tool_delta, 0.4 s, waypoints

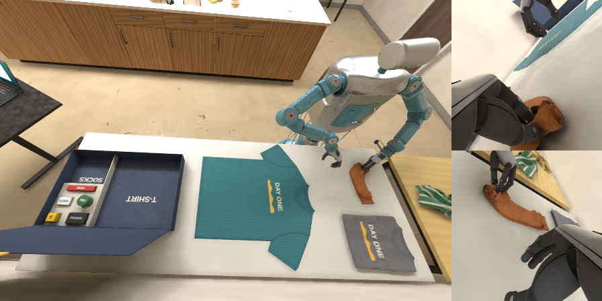R 716 952 483, 0 100 0, 80 0 -59, 49, tips 15 15 124, 21 79 125, 4 78 125. L 1004 1020 484, -30 93 -22, 73 38 57, 2, tips 15 -36 126, 19 -55 126, 2 -51 127. Base. Camera 1049, 5 87 49, 100 -6 0

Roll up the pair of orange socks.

R500500500t500500500i500501500m500500500 L500498498495500499498t503467486i501521491m502511494 B500500500
